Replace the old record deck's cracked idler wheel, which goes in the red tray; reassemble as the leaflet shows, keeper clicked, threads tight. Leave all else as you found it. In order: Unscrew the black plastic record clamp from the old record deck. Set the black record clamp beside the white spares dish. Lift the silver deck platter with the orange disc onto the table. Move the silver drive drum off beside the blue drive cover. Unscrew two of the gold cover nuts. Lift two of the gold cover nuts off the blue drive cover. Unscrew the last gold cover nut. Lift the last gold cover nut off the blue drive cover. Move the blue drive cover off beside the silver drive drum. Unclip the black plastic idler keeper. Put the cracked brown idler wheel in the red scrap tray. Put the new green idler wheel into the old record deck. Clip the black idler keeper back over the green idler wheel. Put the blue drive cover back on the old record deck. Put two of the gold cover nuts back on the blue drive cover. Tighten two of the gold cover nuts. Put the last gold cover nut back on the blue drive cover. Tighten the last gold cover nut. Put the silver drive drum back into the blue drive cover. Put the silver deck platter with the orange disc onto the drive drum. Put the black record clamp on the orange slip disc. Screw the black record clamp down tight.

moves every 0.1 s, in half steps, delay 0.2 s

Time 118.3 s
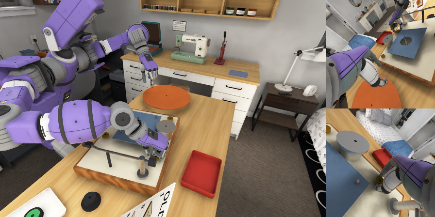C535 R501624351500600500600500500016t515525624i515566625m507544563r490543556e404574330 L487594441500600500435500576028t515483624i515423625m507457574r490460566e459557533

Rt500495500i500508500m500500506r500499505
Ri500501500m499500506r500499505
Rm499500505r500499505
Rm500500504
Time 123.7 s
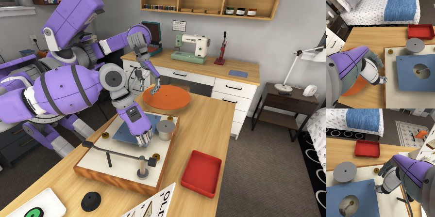C535 R486601358498590544556537426030t515524624i521568625m504571625r488571622e402563330 L487597424472589464409463480031t515476624i521431625m504429625r487429622e467551511

R473500508521548513500t500501500 L498508473494446521500
R474500511521548513500 L499508476493446523500
R474500511521546513500 L499506476491446522500
R473502508521546513500 L500506474491444522500r500501500
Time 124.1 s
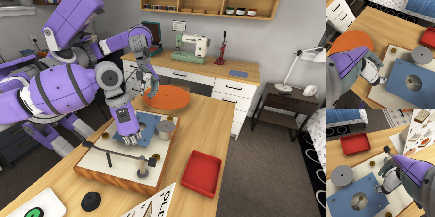C535 R481600360508583556524553419032t515523624i521570625m504571625r488571622e400563329 L487599418475582449431448450032t515477624i521430625m504430625r487429622e468551504

R475502509517542511500e487496495 L497506475494448521500e501496470
R479510509515536510500 L499514476494452519500
R487530506512526507500 L501530481494462515500
R495548502509516506500 L503550488496474511500
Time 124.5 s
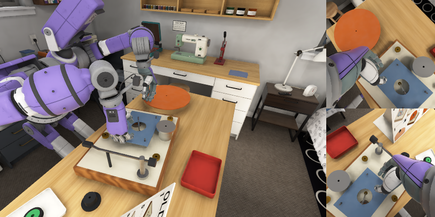C535 R476601362520576562495564423032t515523624i521570625m504571625r488571622e397563328 L487600412485576437464436432032t515477624i521430625m504430625r487430622e469551498

R500550500503508503500 L503554493498488506500
R503540499 L503544497
R500522500 L503524499500500500500
hold
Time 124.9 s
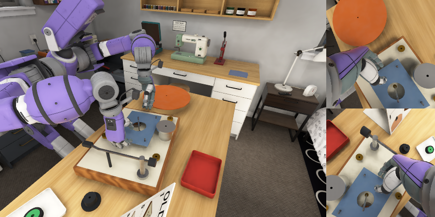C535 R475610363523574563487567426032t515523624i521570625m504571625r488571622e397567327 L488610410489574434476433430032t515477624i521430625m504430625r487430622e471557497

R500500500 L500500500
hold
R501506498 L500506500
R503520499 L502520501
R504532500 L503532499
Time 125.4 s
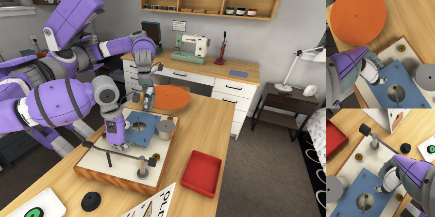C535 R475612363523574563487566426032t515523624i521570625m504571625r488571622e397568327 L488612410489574434476433430032t515477624i521430625m504430625r487430622e471557496

R506534502 L501534496
R504526506 L501526492
R504514512 L497514486
R504504517 L496506483e499496487
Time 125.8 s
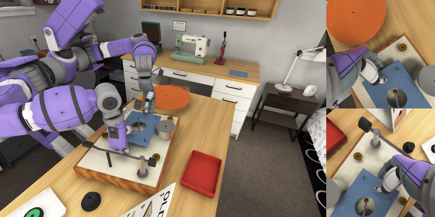C535 R476618363523574563487566426032t515523624i521570625m504571625r488571622e397570327 L488618410489574434476433430032t515477624i521430625m504430625r487430622e472561496

L497500490
hold
L500500500
R500500500
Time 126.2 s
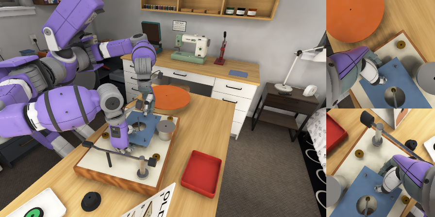C535 R477619365523574563487566426032t515523624i521570625m504571625r488571622e398570327 L488619407489574434476433430032t515477624i521430625m504430625r487430622e472560493

Rt500503500i500496500m500496500r500496500 Lt500497500i500504500m500504500r500504500
Rt500504500i500495500m500495500r500495500 Lt500496500i500505500m500505500r500505500
Rt500504500i500495500m500495500r500495500 Lt500496500i500505500m500505500r500505500
Rt500503500i500495500m500495500r500495500 Lt500496500i500505500m500505500r500505500
Rt500503500i500495500m500495500r500495500 Lt500496500i500505500m500505500r500505500
Rt500503500i500495500m500495500r500495500 Li500506500m500505500r500505500
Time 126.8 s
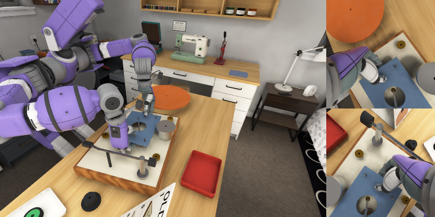C535 R477619365523574563487566426022t515528624i521564625m504565625r488565622e398570327 L488619407489574434476433430021t515472624i521436626m504436626r487436622e472560493

Rt500504500i500495500m500495500r500495500 Lt500497500i500506500m500506500r500505500
Rt500504500i500499500m500495500r500495500 Lt500496501i500501500m500506500r500505500
Rt500504500m500495500r500495500 Lt500496500m500506499r500506500
Rt500504500m500495500r500495500 Lt500495500m500506500r500506500
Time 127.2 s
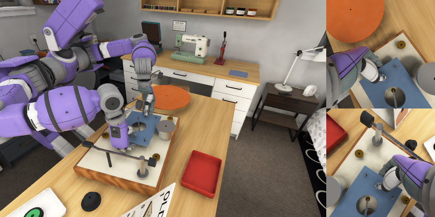C535 R477619365523574563487566426013t515532624i521561626m504558625r488559622e398570327 L488619407489574434476433429012t515468624i522440626m504443626r487442622e472560493

Rt499504500m500495500r500500499 Lt500497499i499504499m500501499r500502499
Rt500502499i500496499m500499499r500498499 Lt500493498i499507498m500501499r500503499
Rt500506498i500494498 Lt501489496i499509497m500502498r501503499
Rt501510497i500492498m500498498 Lt501488496r501503499
R500496500t501510497 L500496500r501503499
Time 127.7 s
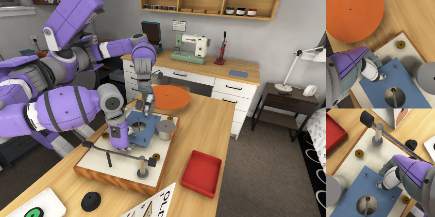C535 R477619365523574563487567426008t515534624i521560625m504556625r487557622e398570327 L488619407489574434476433430007t515465624i521441625m504445625r487445622e472560493

R500484500m500496498r500497499 L500484500
R500470500i499492497e501484503 L500470500t500490497m500503498
R500454500e500474504 L499456502
R500442500t500509497e502476505 L500442500e492470499
R500438500e509482506 L502438501
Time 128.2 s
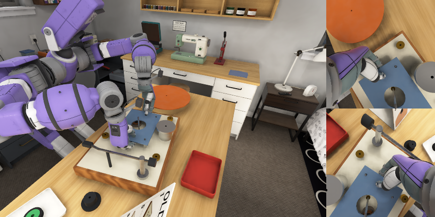C535 R477614365523574563487567427007t516535624i521559625m504555625r487556622e398567328 L488614407489574433476433430007t515465624i521441625m504445625r488445622e471558494

R510438497e510474508 L510436497
R526466495 L526466495
R547480491 L547482491
R571492485 L571492485
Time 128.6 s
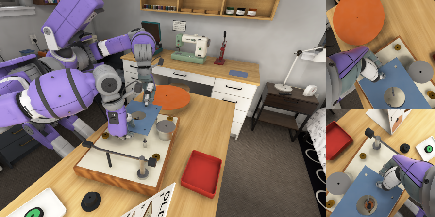C535 R478602365524574563487567427007t515535624i521559625m504555625r487556622e401563330 L489602407489574433476433430007t515465624i521441625m504445625r488445622e470553492

R587498481 L587498481m501503499r500504498
R594500480 L594500480
R585504482 L585506482
R565516488 L564516487
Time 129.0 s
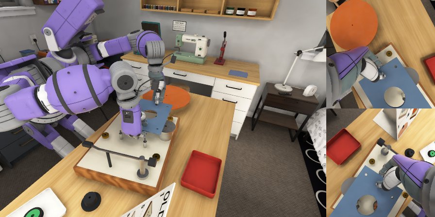C535 R494601362523574564487567427007t516535624i521559625m504555625r487556622e415562338 L505601404488574433476433430007t515465624i521441625m504445625r487445622e470556482

R540530492 L540530492
R519542497e514512508 L519540497
R505544498e499510497 L505544498
R500534500e500512496 L500534500e504512506
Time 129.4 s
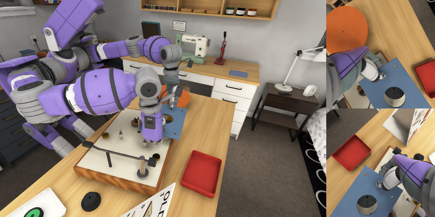C535 R506605359523574564487567427007t516535624i521559625m504555625r487556622e423564344 L517605401488574433476433430007t515465624i521441625m504445625r487446622e469561474

R500522500 L497524501e503506503
R500508500 L500506500e500500500
Le500500496
hold
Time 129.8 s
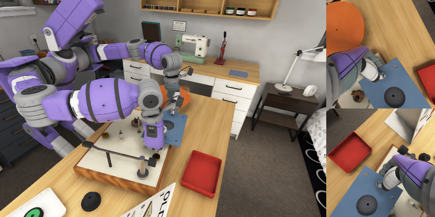C535 R506612359523574563487567427007t515536624i521559625m504555625r487556622e423566343 L517612401489574433476433430007t515465624i521441625m504445625r487446622e470563475

hold
Rt500506498i500496499m500498499 L500502500t500494498i500505499m500502499r501502499
Rt500501500i500499500m500499500r500499500 Lt500499500i500501500m500501500r500501500
Rt500499500i500501500m500501500r500501500 Lt500501500i500499500m500499500r500499500
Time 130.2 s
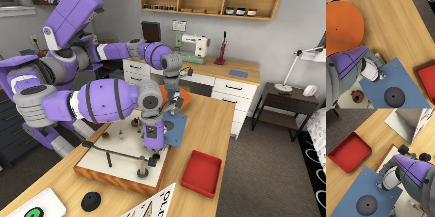C535 R506612359523574563487567427007t515535624i521559625m504555625r487556622e423566343 L517612401489574433476433430007t515465624i521441625m504445625r487445622e470563475

Rt500499500i500501500m500502500r500502500 Lt500501500i500499500m500498500r500499500
Rt500498500i500502500m500502500r500502500 Lt500502500i500498500m500498500r500498499
Rt500497500i500502500m500503500r500503500 Lt500503500i500498500m500497500r500498499
Rt500492500i500507499m500509499r500509499 Lt500507500i500493500m500491500r500490500
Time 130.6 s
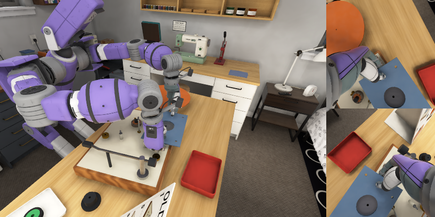C535 R506612359523574563487567427011t515534624i521562626m504557625r487558622e423566343 L517612401489574433476433430011t515467624i521439626m504443625r487443622e470563474

Rt500491501i500508500m500511500r500511499 Lt500511500i500492500m500488500r500487500
Rt500494500i500506500m500509500 Lt500508500
Rt500497500r501504500 Lt500503500
Rt500499500 Lt500499500
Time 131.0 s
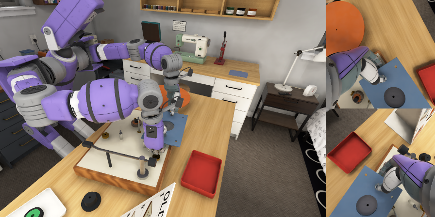C535 R506612359523574563487566426028t515525624i521569625m504568625r487569621e423566343 L517612401489574434476433430030t515477624i521432626m504432626r487431622e470563474

Lr501500500
hold
L499500502
R499500497
R500500496 L502498505
R499500493 L501500507
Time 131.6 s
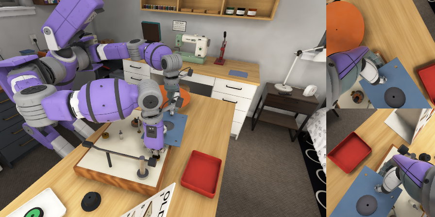C535 R506612359523574563487566426030t515524624i521570625m504569625r488570621e423566343 L517612402489574434476433430030t515476624i521431626m504431626r488430622e470563475

R497500490 L503500510
R496498488 L504498512
R497494490 L503492510
R498484495 L500484506
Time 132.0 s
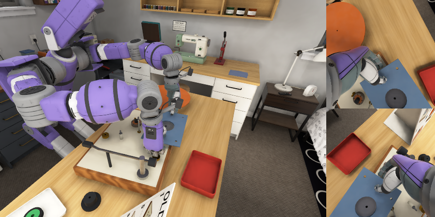C535 R506612357523574563487566426030t515524624i521570625m504569625r488570621e422566342 L518612403489574434476433430030t515476624i521431626m504431626r488430622e470563477

R496468499 L497468501
R495452502 L496452500
R495436507 L493436497
R495430507 L493430497
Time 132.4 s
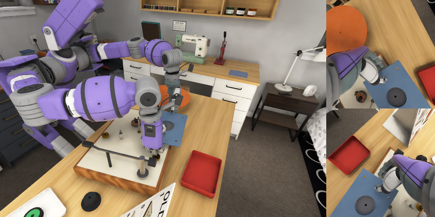C535 R505605357523574563487566426030t515524624i521570625m504569625r488570621e422563342 L517605404489574434476433430030t515476624i521431626m504431626r488430622e470560477

R497438507 L493438495
R498458506 L495460496e488476487
R499480504 L499480497
R500494500
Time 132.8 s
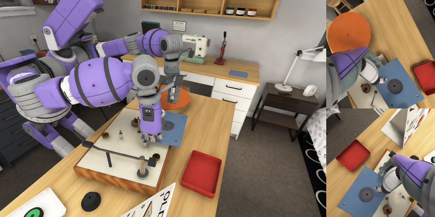C535 R504593358523574563487566426030t515524624i521570625m504569625r488570621e423558345 L516593403489574434476433430030t515476624i521431626m504431626r488430622e467554474

hold
hold
hold
R500500500
Lt500502501i500497501m500501499
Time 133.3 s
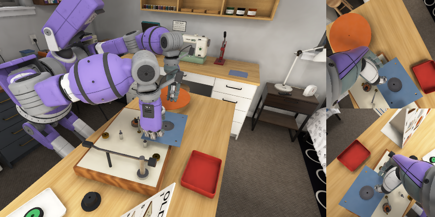C535 R504592358523574563487566426030t515524624i521570625m504569625r488570621e423558345 L516592403489574434476433430030t515476624i521431626m504431626r488430622e467553473

Lt500511502i499487502m500512491r500508496
Lt500523502i497474501m501522474r501523482
Lt500530498i495470497m501521461r502530460
Lt500525496i495478495m502513465r502520454
Li497490497m501504480r501505469
Lm500502492r500498486
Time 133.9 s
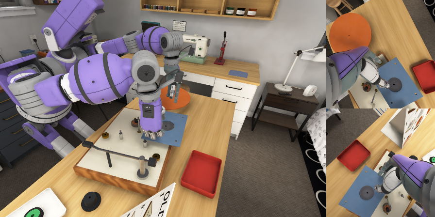C535 R504592358523574563487566426030t515524624i521570625m504569625r488570621e423558345 L516592403489574434476433430059t515502625i517401626m506455591r489459591e467554473

Lt500502500m500500495r500499494
Lm500499496
hold
Rt500496501i500505502m500496498r500499500
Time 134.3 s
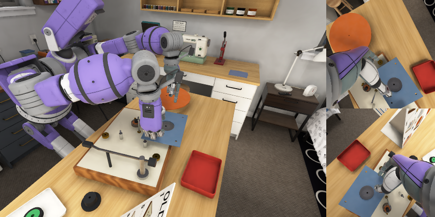C535 R504592358523574563487566426030t515524624i521570625m504569625r488570621e423558345 L516592403489574434476433430072t515513623i515395624m506457576r490459567e467554474

Rt499485502i498517502m501484487r500489495
Rt500473501i496528500m502477470r501474477
Rt500470498i495528497m502482461r502472455
Rt501479496i497518496m502492466r501483457
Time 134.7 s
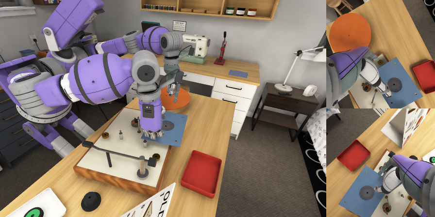C535 R504592358523574563487566426040t514515626i520582628m504557616r488562618e423558345 L516592403489574434476433430072t515512623i515395624m506456575r490460566e467554474

Ri498508497m501497484r500498473
Rt500496499i499502499m500498493r501501489
Rm500500496r501501495
Rr501500497
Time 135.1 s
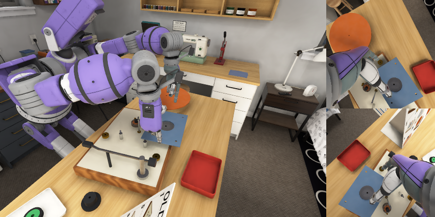C535 R504592358523574563487566426069t515489623i516602625m506543578r489540570e423558345 L516592403489574434476433430072t515512623i515395624m506456575r490460566e467554474

L498500499t500498501i500502501
R496494499500496500500e494490500 L492502499503508497500t500493502i500507502
R491488496497490497500 L484502498506516491500t500489501i500511501
R475488492492476493500 L475504498509524489500t500487501i500512501
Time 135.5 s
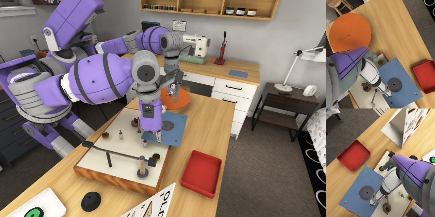C535 R504592358523574563487566426070t515488623i515602625m506544574r490540566e423557345 L516592403489574434475434430070t515511623i515396624m506456575r490460566e467553474

R462494487489462489500 L468506498512532486500i500508498
R453498483488454487500 L465508495513536484500i500509490
R445500480485448483500 L464508494513538484500i501511483
R443500481483444482500 L464506494513538484500t500500497i501510485
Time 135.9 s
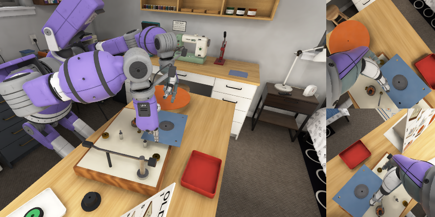C535 R498590356515577562507562422070t515488623i515602625m506544574r490540566e414558338 L510593403484580443455442432048t515496627i515411625m506456575r490460566e467552477

R442498483485444483500 L462506493513538484500t500495493i501509492e495482507
R442498483485444483500 L463508496515538484500t500490485i501510497
R442498483485444483500e432512470 L463508496515536484500t501489484i501506499
R442498483484444485500 L462506493513536484500t501490488i501504500
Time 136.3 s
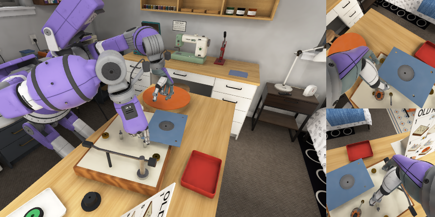C535 R485590352500583556546549426070t515488623i515602625m506544574r490540566e400561329 L502595402480588456431456443037t515492621i516425608m506456575r490460566e467548479

R442498483484444485500 L462506493513538484500t501491495
R442500483485444483500 L463508496513538484500t501494499
R442500483485446483500 L463508496513536484500t500495498i501508497m500500498r500500499
R441498485484446485500 L461508495513536484500t500503500i499500500m500500499r500501500
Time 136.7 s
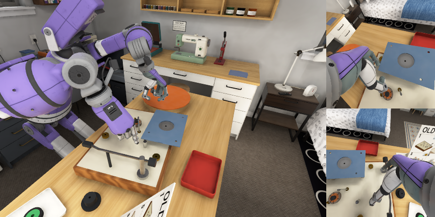C535 R472590348490590543579533448070t515488623i515602625m506544574r490540566e386565324 L493597402481594472412471462020t516479607i517431608m506456575r490460566e466546480

R440498484483444484500 L459508494514538482500t500498500e491482501
R440500484485444483500 L461508495513538484500i499496501m500500501
R438500483485442483500 L459510494515538484500i500499500
R440498484484444485500 L459522494515536484500r500499500
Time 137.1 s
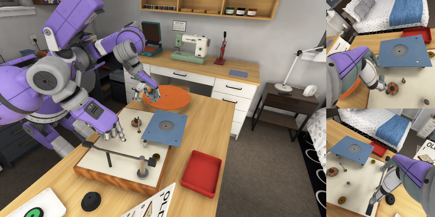C535 R459590344488596527597518481070t515488623i515602625m506544574r490540566e372570322 L486599401488598486402486485018t516477607i517432608m506456574r490460566e464543480

R438498483483444484500 L461536495513536484500
R440500484484444485500 L471552497509528489500
R440500484485444483500 L481564499507518492500e505516487
R450500486486454486500 L490556498503508497500e505516487
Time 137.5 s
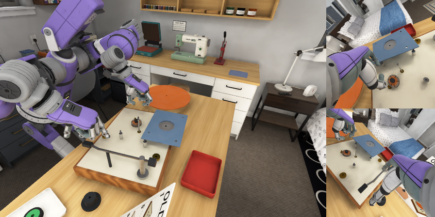C535 R446590340492599511598506521070t515488623i515602625m506544574r490540566e359574323 L478605401497600498401498511016t517475606i517431608m506456574r490460566e464544479

R460500488489464489500 L496542499e506516491
R477500493495478496500 L500524500
L500508500500500500500
hold
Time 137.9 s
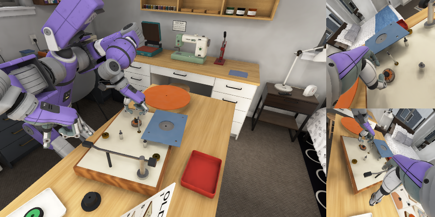C535 R436590336500600500587500550070t515488623i515602625m506544574r490540566e352576325 L476616400500600500401500517016t517475606i517431608m506456574r490459566e465547476

L500500500
L500502500
L502518501
L502536501
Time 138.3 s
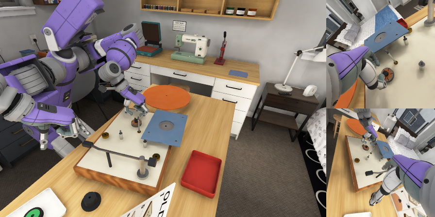C535 R436590336500600500586500551070t515488623i515602625m506544574r490540566e352576324 L476616400500600500401500517016t517475606i517431608m506456574r490459566e465547476

L500540500
L500532500
L500518500
L500508500
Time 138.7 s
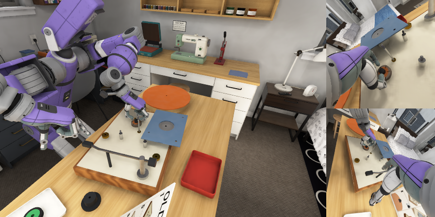C535 R436590336500600500586500551070t515488623i515602625m506544574r490540566e352576324 L476624400500600500401500517016t517475606i517431608m506456574r490459566e467551475

hold
hold
L500500500t501498500i500502500
L500502500t501495500i501505500
L500504500
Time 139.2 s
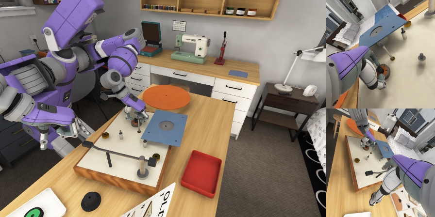C535 R436590336500600500586500551070t515488623i515602625m506544574r490540566e352576324 L476625400500600500401500517016t517475607i517432608m506456574r490459566e467552475

Li500505500
Lt500498500i500505500
Li500505500
Lt500503500i501505500
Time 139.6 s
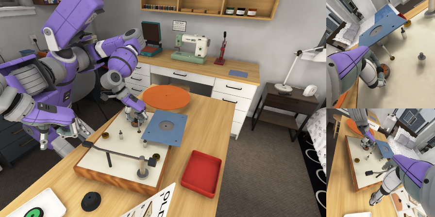C535 R436590336500600500586500551070t515488623i515602625m506544574r490540566e352576324 L476625400500600500401500517008t517470607i518438608m506456574r490459566e467552475

Lt500499499i500503499
Lt501491496i502509495m500500497r500500497
Lt502483492i503514490
L500496500t502483492i504516490m500500497r500500497
L500492500t502482491i504518489m500500497r500500497
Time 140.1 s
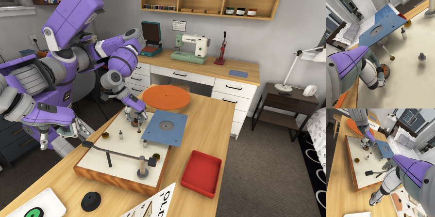C535 R436590336500600500586500551070t515488623i515602625m506544574r490540566e352576324 L476625401500600500401499517005t518469606i518441608m506456573r490459565e467552475

L500488500i504518489m500500497r500500497
L500486500m500500497r500500497
L500490500m500500497r500500497
L500490500
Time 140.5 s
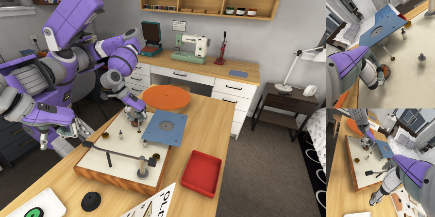C535 R436590336500600500586500551070t515488623i515602625m506544574r490540566e352576324 L476624401500600500401500517004t517468607i518441608m506456569r490459561e467551475

L500490500m500500497r500499497
L500490500
L500490500m500500497e496488500
L500490500m500499498r500499499
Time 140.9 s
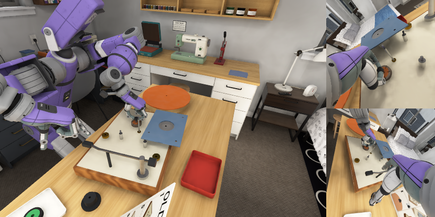C535 R436590336500600500586500551070t515488623i515602625m506544574r490540566e352576324 L476621401500600500401500517004t517468607i518441608m506456565r490459557e466550476

L500490500
L500492500
L500490500
L500490500
